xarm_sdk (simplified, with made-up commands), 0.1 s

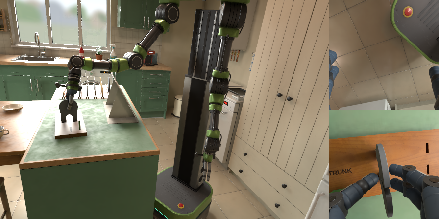R 695 -351 1001, 11 -24 -96, -42 -89 18, 15, tips 0 -17 145, 12 15 147, -12 15 146. L 145 266 628, 8 5 -100, -82 -56 -10, 126, tips 0 75 145, 12 -74 147, -12 -74 147. Base. Camera 1197 732 1427, -73 -59 -34, -65 75 9
right.set_servo_cartesian([694.6, -351.0, 1000.7, 169.7, -11.7, -23.0])
right.set_gripper_position(100)
right.move_thumb(0.0, -16.9, 145.1)
right.move_index(11.5, 15.0, 146.6)
right.move_middle(-11.5, 15.1, 146.5)
left.set_servo_cartesian([145.2, 266.3, 628.2, -174.5, 0.0, -55.6])
left.set_gripper_position(850)
left.move_thumb(0.0, 75.2, 145.4)
left.move_index(11.5, -74.1, 146.5)
left.move_middle(-11.5, -74.1, 146.5)
base.move(0.0, 0.0, 0.0)

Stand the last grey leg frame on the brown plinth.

right.set_servo_cartesian([694.7, -351.9, 1043.3, 169.7, -11.7, -23.0])
right.set_gripper_position(110)
right.move_thumb(0.0, -17.6, 145.2)
right.move_index(11.5, 16.0, 146.6)
right.move_middle(-11.5, 16.1, 146.5)
left.set_servo_cartesian([145.2, 266.4, 628.2, -174.4, 0.1, -55.6])
base.move(0.0, 0.1, 0.0)
